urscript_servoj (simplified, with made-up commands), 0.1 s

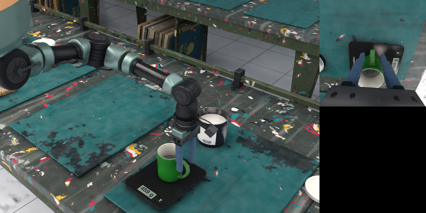R joints 0 77 101 94 103 80 8, 344 -329 914, -1 -1 -100, -97 25 1, 42. Torso joints 665. Camera -429 -673 1651, 74 41 -54, 48 -88 -1
servoj([-0.0015, 1.3502, 1.7583, 1.6472, 1.7977, 1.3905, 0.1436])
rq_move(121)
set_torso([0.665])

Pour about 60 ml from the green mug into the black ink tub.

servoj([0.0183, 1.3007, 1.8122, 1.5935, 1.8512, 1.3353, 0.1525])
